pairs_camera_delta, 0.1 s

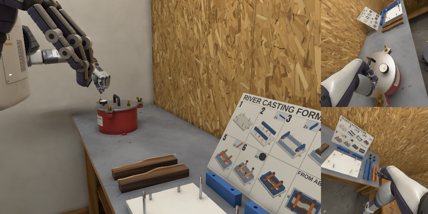R -154 -38 326, 2 97 24, 99 -5 11, 96, tips 15 -12 123, 21 106 124, 4 106 125, -13 107 122, -28 104 102. L -316 -80 1396, 1 97 25, -85 -12 51, 0, tips 11 -44 119, 18 -49 120, 7 -43 71, -10 -40 63, -21 -39 58. Camera 450, -2 -97 -24

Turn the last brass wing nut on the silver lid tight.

R: position x=+0 y=+0 z=+0 | L: position x=+21 y=+5 z=-52 rotation rx=-0.4 ry=-4.8 rz=-1.6 grip=+10 thumb thumb_x=+4 thumb_y=+16 thumb_z=+6 index index_x=-4 index_y=-16 index_z=+5 middle middle_x=+0 middle_y=+0 middle_z=+3 ring ring_x=+0 ring_y=+0 ring_z=+2 little little_x=+0 little_y=+0 little_z=+2
